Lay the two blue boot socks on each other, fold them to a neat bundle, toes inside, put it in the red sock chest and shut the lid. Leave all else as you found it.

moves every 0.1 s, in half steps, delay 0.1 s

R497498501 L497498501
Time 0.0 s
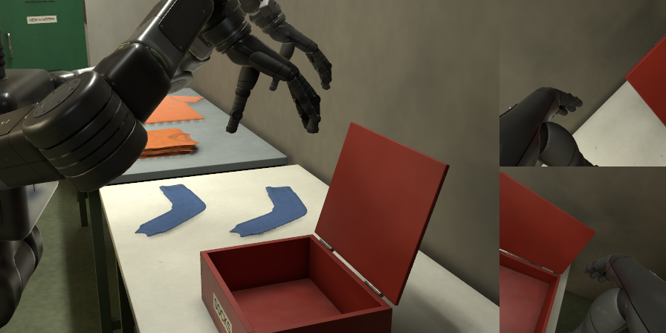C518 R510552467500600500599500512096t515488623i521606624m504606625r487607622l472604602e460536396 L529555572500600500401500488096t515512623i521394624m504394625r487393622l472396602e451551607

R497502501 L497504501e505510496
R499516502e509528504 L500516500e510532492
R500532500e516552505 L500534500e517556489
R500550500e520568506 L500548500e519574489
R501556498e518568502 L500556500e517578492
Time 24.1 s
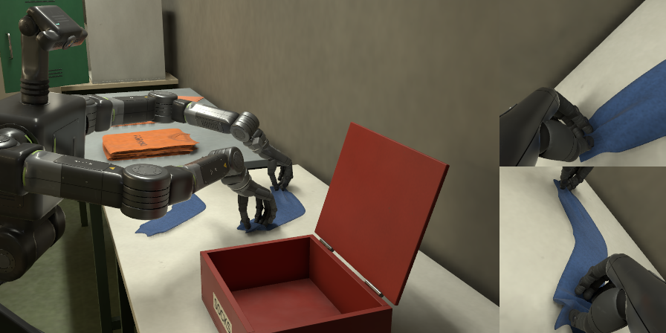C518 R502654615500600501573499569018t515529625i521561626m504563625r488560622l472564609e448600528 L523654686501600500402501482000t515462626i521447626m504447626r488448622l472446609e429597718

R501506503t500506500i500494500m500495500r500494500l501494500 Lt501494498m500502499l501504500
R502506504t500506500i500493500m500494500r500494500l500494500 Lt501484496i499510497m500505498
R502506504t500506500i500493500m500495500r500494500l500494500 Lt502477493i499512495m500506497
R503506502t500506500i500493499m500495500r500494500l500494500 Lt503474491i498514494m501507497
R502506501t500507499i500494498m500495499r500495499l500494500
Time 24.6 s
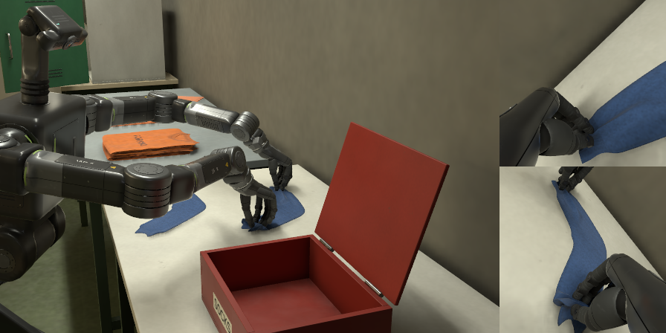C518 R504654616500600501573499569003t515535625i521552626m504555626r487551622l472555610e449600530 L523654685501600500402501482000t514461626i522448626m503449626r488453622l473451609e429597718

R502506501t500503499m500494500l500495500
Rm500495500
R500504500m500495500
Rt501512497m500500499
Rt502518495i499494498m500499498
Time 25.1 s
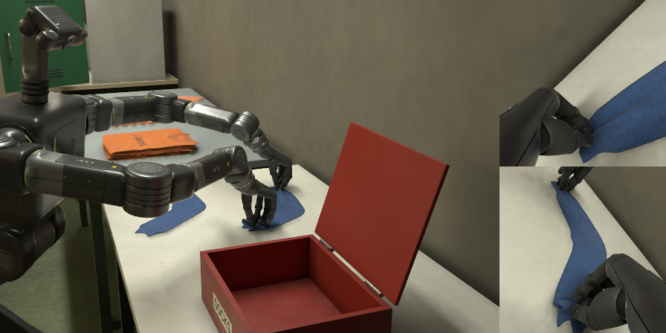C518 R504654617500600500573500569000t515535625i521549625m504549626r487547621l472549610e449600531 L523654686501600500402501482000t514460626i521448626m505449626r488453622l473451609e429597718

Rt502524492i499491496m500497497
hold
hold
Ri499489496
hold
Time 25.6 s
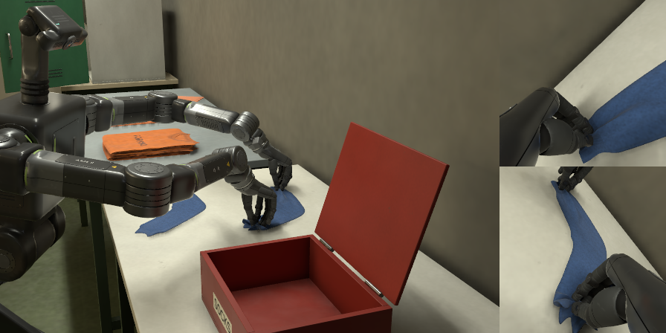C518 R504654616500600500573500569000t515538625i522551626m503551625r487547621l472549610e449600531 L523654685501600500402501482000t514460626i521448626m505449626r488453622l473451609e429597718

R497498498 L497500501
R497492498m501495498 L497492501
R496476495 L497476498
R495458492 L495458492
R490440482t502521492i498489495 L491440480501502498500
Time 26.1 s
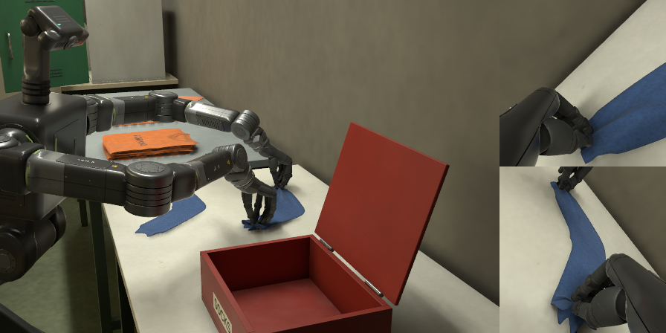C518 R504651616500600500573500569000t515539625i522550626m504550625r487547621l472549610e449599529 L523651685500600500402500482000t514460626i521448626m505449626r488453622l473451609e428596718

R484432470500502500500 L490430467i499515494
R478426460500504500500 L487426454500504500500
R475424450500504500500e493456452 L485424445500506500500
R472428444500504500500 L484428440500506500500
R470432440500506500500 L482430436500506500500e519474486
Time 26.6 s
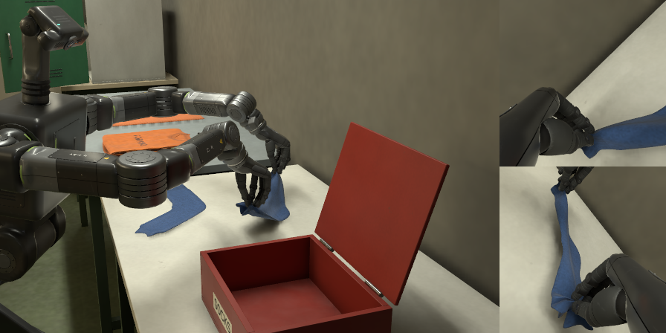C518 R499634606501600500574499567000t515540625i522552626m504550625r487547621l472549610e447589518 L520634675501600500401501485000t515460626i523448626m505449626r488453622l473451609e430591717

R466446435500506500500 L480444428499506502500
R463458428499508502500 L477460421502508501500
R460476419499508502500 L477476411502508501500
R457484415499508502500 L477482407500508500500
R457488412500508500500 L477488404499508502500
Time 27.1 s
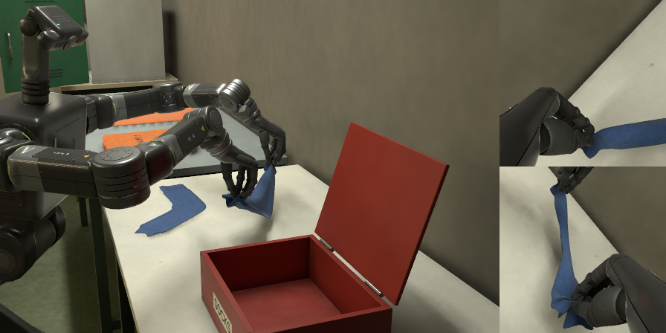C518 R490625589501600500579500562000t515540625i522552626m504550625r487547621l472549610e440585501 L515625656500600500400500491000t515460626i523448626m505449626r488453622l473451609e437588711

R457490412500508500500e449494424 L475490403500510500500e537490462
R457490412499508502500e445492426 L474490404500510500500
R455490411499508502500e440492428 L474490404500510500500
R454490413499508502500 L474490404500508500500
R455490411500508500500 L475490403500508500500
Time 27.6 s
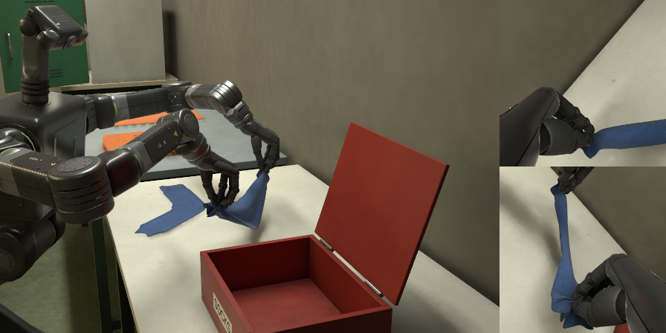C518 R480623568501600500583500556000t515540625i522552626m504550625r487547621l472549610e425584483 L509623632500600500400500499000t515460626i523448626m505449626r488453622l473451609e446586701

R457490412500508500500 L477488404500508500500
R456490414500508500500 L476490405500508500500
R458490418499508502500 L475490410500508500500e533488438
R461490424499508502500 L477490418500508500500e528486442
R469492442 L482492436500506500500
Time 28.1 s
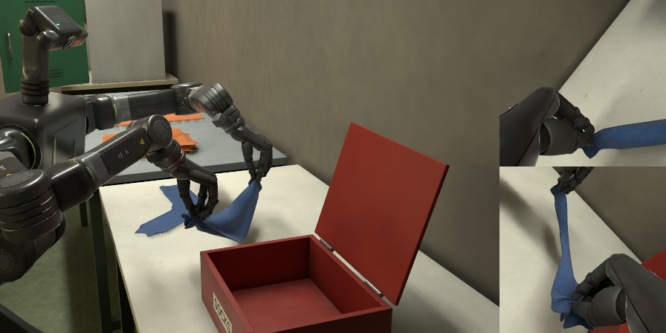C518 R470621547501600500586499550000t515540625i522552626m504551625r487547621l472549610e407585469 L504621610500600501400500505000t515460626i523448626m505449626r488453622l473451609e454584686

R479494463500504500500 L487496458499504502500
R489496483 L493498481
hold
R497498501499500502500 L499498502
hold
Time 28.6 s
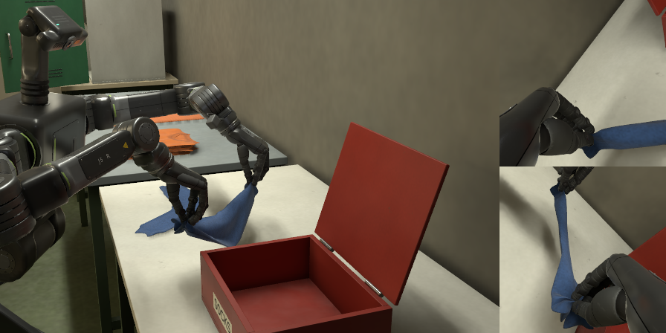C518 R467620542500600500587500549000t515540625i522552626m504551625r487547621l472549610e401586467 L502621604499600500400499507000t515460626i523448626m505449626r488453622l473451609e456583682

hold
hold
hold
R499498504 L499498504
hold
hold
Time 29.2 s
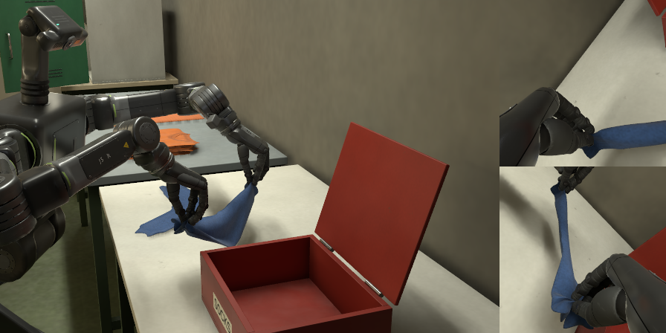C518 R467620542500600500587500549000t515540625i522552626m504551625r487547621l472549610e401586467 L502621604500600500400500507000t515460626i523448626m505449626r488453622l473451609e456583682

hold
hold
B497503506
B491509518
B483517533
B476524546
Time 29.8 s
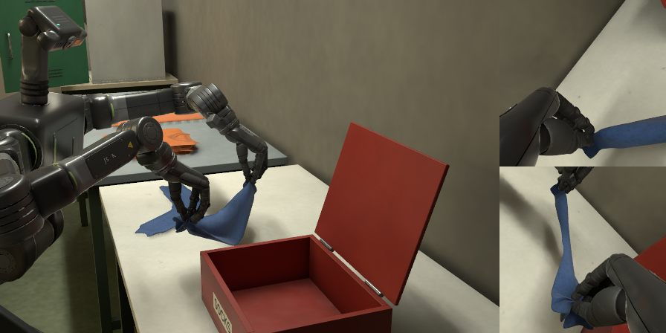C518 R467621550500600500585500553000t515540625i522552626m504551625r487547621l472549610e405585473 L499621614499600501400499502000t515460626i523448626m505449626r488453622l473451609e449583691

B469529558
B464533566
B462535571
B461536573
B461536573
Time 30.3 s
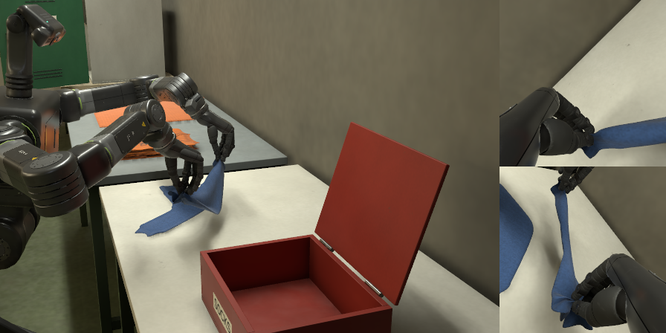C518 R457620597500600500569500572000t515540625i522552626m504550625r487547621l472549610e416585505 L472621666499600500403499478000t515460626i523448626m505449626r488453622l473451609e405583727

B464533568
B468530561
B474525550
B480519538
B487512524
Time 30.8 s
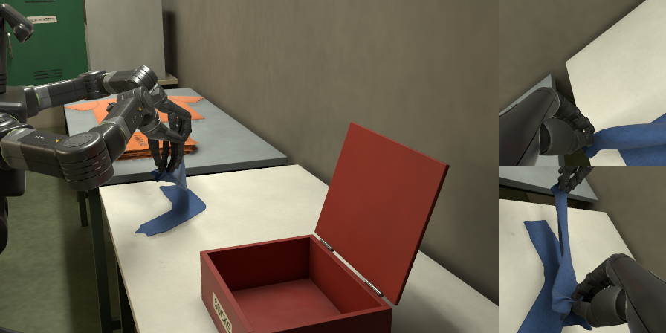C518 R440620632500600499553500585000t515540625i522552626m504550625r487547621l472549610e419586534 L440621704500600499409500458000t515460626i523448626m505449626r488453622l473451609e363583749

B495505510
hold
L504500498502500501500
R500498500
hold
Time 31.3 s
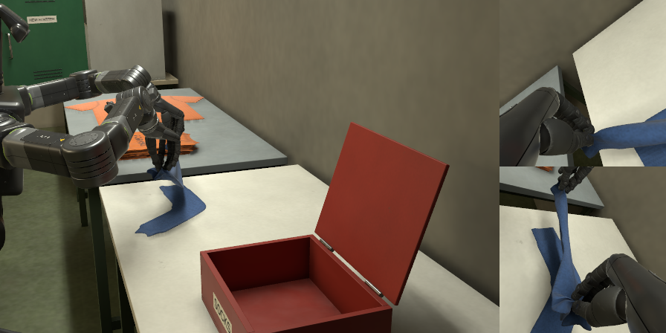C518 R439621634500600500551500586000t515540625i522552626m504550625r487547621l472549610e419586536 L439621706499600500410499457000t515460626i523448626m505449626r488453622l473451609e359583750

hold
hold
hold
hold
hold
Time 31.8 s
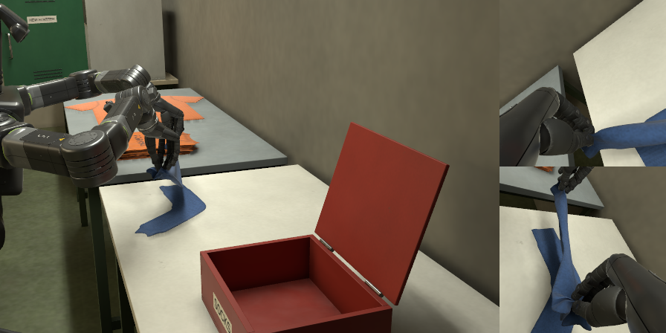C518 R439620635500600500551500586000t515540625i522552626m504550625r487547621l472549610e419586536 L438621706499600500410500456000t515460626i523448626m505449626r488453622l473451609e359583750

hold
hold
hold
hold
hold
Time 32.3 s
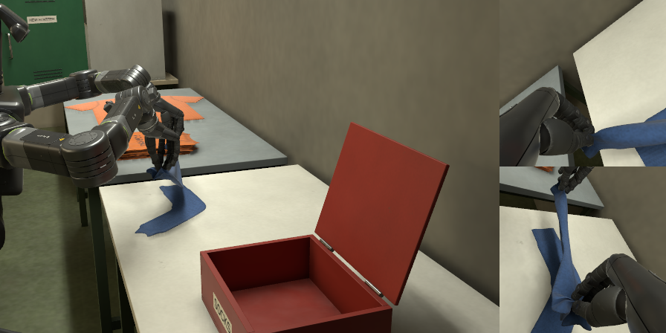C518 R439620635500600500551500586000t515540625i522552626m504550625r487547621l472549610e419586536 L438621706499600500410500457000t515460626i523448626m505449626r488453622l473451609e359583750

hold
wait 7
R503498495 L503498495
R512500489 L512500489
R527504477 L527504477
R540508468 L538508467
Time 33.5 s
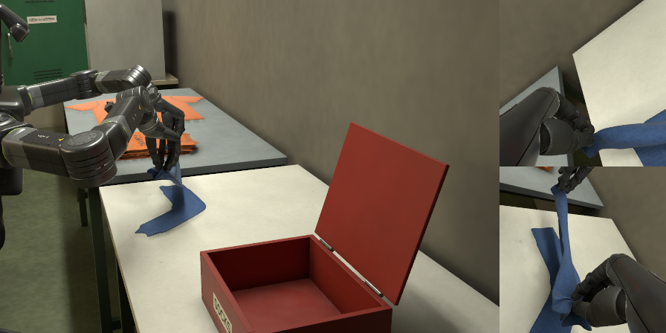C518 R440621633500600500551500586000t515540625i522552626m504550625r487547621l472549610e418586535 L440621705499600500410500456000t515460626i523448626m505449626r488453622l473451609e362583748

R548510462 L548508459
R552510457 L552508457
R552512457 L551510459
R545514460 L544514462499498497500
R530522469 L528522468
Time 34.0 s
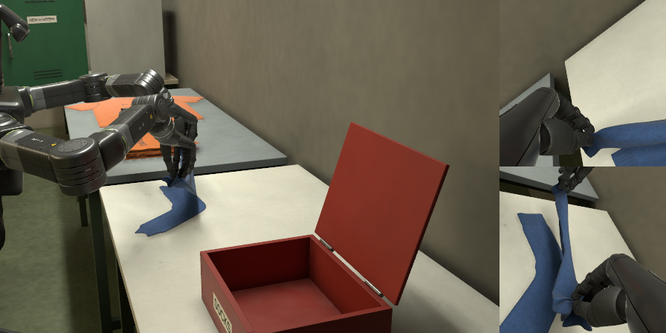C518 R453624623500600500551500586000t515540625i522552626m504550625r487547621l472549610e414588530 L452624695499600500410499456000t515460626i523448626m505449626r488453622l473451609e373585737

R511532479 L511532479e514512483
R489542491 L489542491
R475548498 L477546499
R468550501 L468550501
R467550503 L466550502
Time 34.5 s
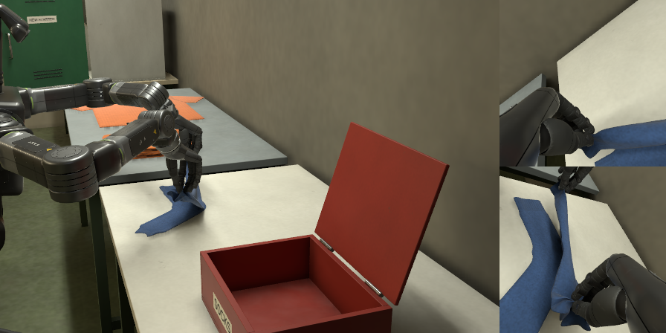C518 R453633620500600500551500586000t515540625i522552626m504550625r487547621l472549610e411591526 L452633691500600500410500456000t515460626i523448626m505449626r488453622l473451609e373590737

R466548502 L466550502
R463546502 L465548503
R461544501 L463544502e484518518
R461540501 L460540503
R466534502 L466536502
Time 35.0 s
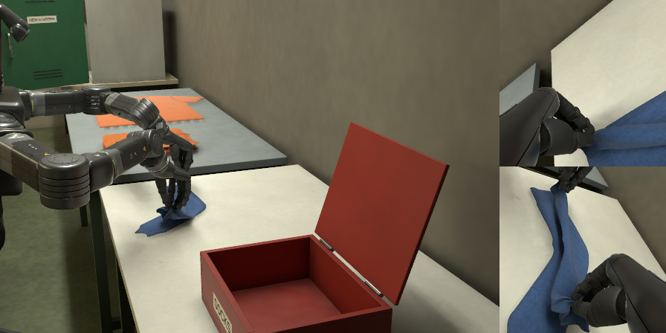C518 R445645620500600500551500586000t515540625i522552626m504550625r487547621l472549610e408594524 L444645691500600500410500456000t515460626i523448626m505449626r488453622l473451609e369596741

R473528501 L472534503
R482522502e500496500 L482530502
R490514501e500496500 L490524501
R494508501 L496516499
R497506501t502519493 L497510501i497514495
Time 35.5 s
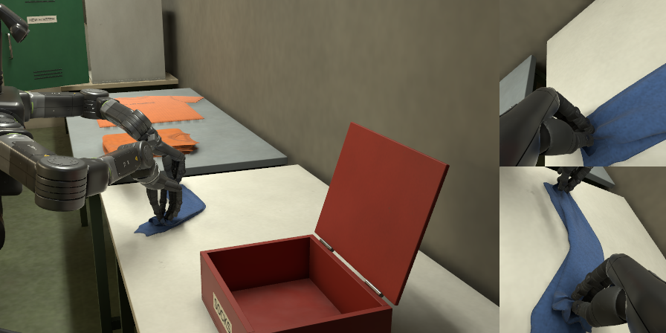C518 R440651620500600500551500586000t515540625i522552626m504550625r487547621l472549610e408594524 L440653691500600500410500456000t515460626i523448626m505449626r488453622l473451609e367600743

Rt501513495i498492497m500498498r500503501l500503500 L499504502t502485495i498507497m499501498r499495500l498495501
Rt500503498i498500499m500504499r500508501l499506500 Lt501503498i499493500m499491499r500489500l498489501
Rt500496500i499506500m500507500r500508500l500511500 Lt501514499i499488500m500484500r499480500l499481500
Rt501495500i499506499m501507500r500508500 Lt501516499i499482500m500485500r500484500l501482500
Rt501494501i500505499m501505501r500505500 Lt501516499i499483498m500488500r500489500l501489499
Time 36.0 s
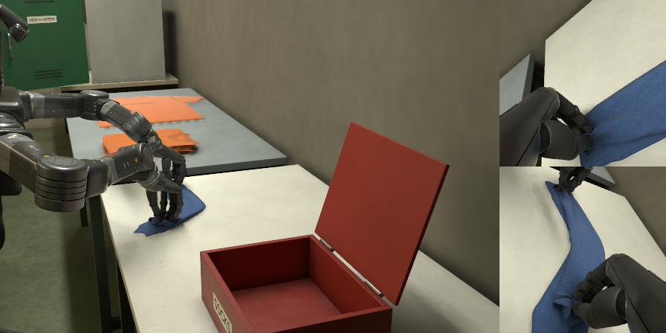C518 R440652620500600500551500586002t514538624i521556626m504556625r487555622l472557610e408594524 L440654691500600500410500456011t515466625i522442626m504438625r487438622l471436610e367600743

Rt500497500m500502500 Lt500512498i499486498m500492499l501496499
Rt500499500i500501500 Li499490498m500494500
Ri500499501r500501500 Lt500500501
Rt500501500 Lt500492500i500499501m500500501r500501500l500501500
Ri500499500 Lt501485499i500505501m500503500
